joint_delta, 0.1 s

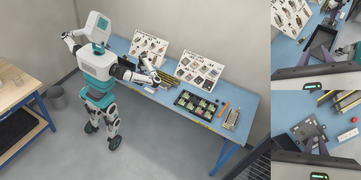R joints 58 52 -61 117 -106 101 97, 397 -234 60, 0 0 -100, -62 -79 0, 22. L joints 67 70 -41 139 -82 79 13, 366 159 251, 33 -47 -82, -82 -57 0, 48. Torso joints 404. Base. Camera -896 -994 1505, 57 36 -74, 57 -82 4

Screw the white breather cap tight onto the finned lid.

R489497513500495506772495 B500500500
